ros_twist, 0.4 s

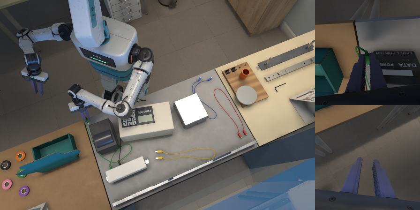R 409 -332 210, 42 -11 -90, 13 -97 18, 24. L 436 -20 101, 33 14 -93, -72 67 -16, 10. Base. Camera 624 563 1458, -31 -14 -94, -38 93 -1

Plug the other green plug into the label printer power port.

right_twist: {linear: {x: 0.000, y: 0.000, z: 0.000}, angular: {x: 0.00, y: 0.00, z: 0.00}}
right_gripper: {position: 0.024}
left_twist: {linear: {x: -0.045, y: 0.064, z: -0.093}, angular: {x: 0.39, y: 0.08, z: -0.09}}
left_gripper: {position: 0.000}
cmd_vel: {linear: {x: 0.000, y: 0.000}, angular: {z: 0.000}}
